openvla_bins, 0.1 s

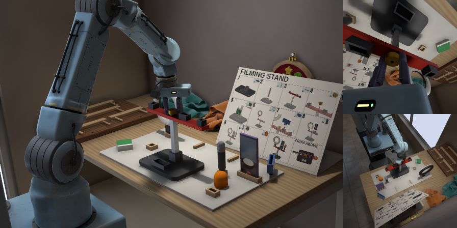R -9 -11 1631, 7 94 34, -98 0 18, 28. Base. Camera 738, -7 -94 -33

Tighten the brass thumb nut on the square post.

129 127 130 131 166 142 0 128 128 128
